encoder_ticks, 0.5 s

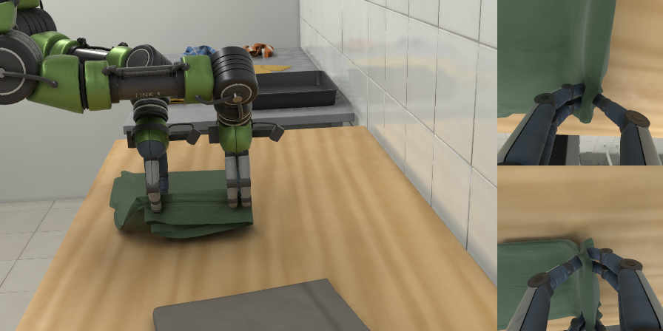R joints 2 2 87 37 -85 95, 482 -176 73, -1 -5 -100, -16 -99 5, 5, tips 0 -4 144, 12 17 147, -12 19 146. L joints -47 3 85 37 -64 118, 339 -148 72, -1 -4 -100, -16 -99 4, 4, tips 0 22 144, 12 0 145, -12 2 146. Torso joints 755. Base. Camera 278 -1285 500, 19 93 -31, 98 -21 -5
2071,2068,3041,2470,1082,3127,5,0,-4,144,12,17,147,-12,19,146,1514,2081,3012,2464,1321,3395,4,0,22,144,12,0,145,-12,2,146,755,0,0,2048

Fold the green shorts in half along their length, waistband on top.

2068,2068,3048,2469,1077,3135,0,0,9,137,12,4,142,-12,9,143,1519,2075,3025,2468,1318,3392,0,0,10,140,12,10,141,-12,12,140,755,0,0,2048
